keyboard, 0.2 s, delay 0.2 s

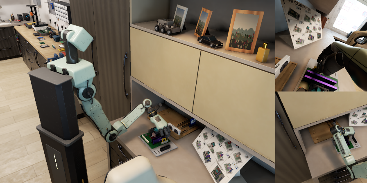R 210 1057 1310, 30 95 -4, 44 -17 -88, 9, tips 19 42 148, 31 70 150, 9 70 149, -14 48 80. Base. Camera 1148, 0 47 88, 100 -1 0

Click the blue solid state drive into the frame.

> d31 r13 w24 i2 q1 l5 z11
